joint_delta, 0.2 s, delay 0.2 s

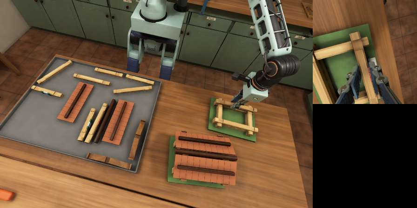R joints -70 62 -40 66 44 71 118, 399 493 69, -13 2 -99, -99 0 13, 21. Torso joints 414. Base. Camera 847 174 671, -49 -5 -87, -23 97 8

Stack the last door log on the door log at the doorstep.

R500513496477491516517479 B500500500
